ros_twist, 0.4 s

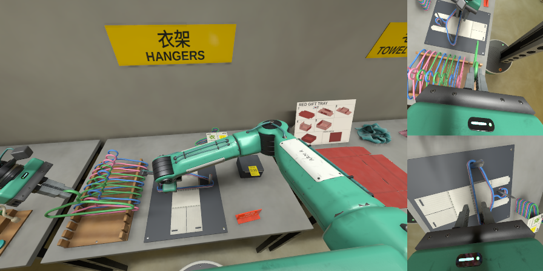R 490 91 137, 31 -1 -95, 95 0 31, 30. L 388 388 311, -1 -57 -82, -100 -1 2, 6. Base. Camera 136 -6 744, 73 -8 -68, -11 -99 0

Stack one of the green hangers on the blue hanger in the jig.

right_twist: {linear: {x: -0.077, y: 0.097, z: 0.120}, angular: {x: -0.01, y: -0.68, z: -0.01}}
right_gripper: {position: 0.030}
left_twist: {linear: {x: 0.213, y: -0.057, z: 0.045}, angular: {x: -0.01, y: 0.56, z: 0.00}}
left_gripper: {position: 0.000}
cmd_vel: {linear: {x: 0.000, y: 0.000}, angular: {z: 0.000}}
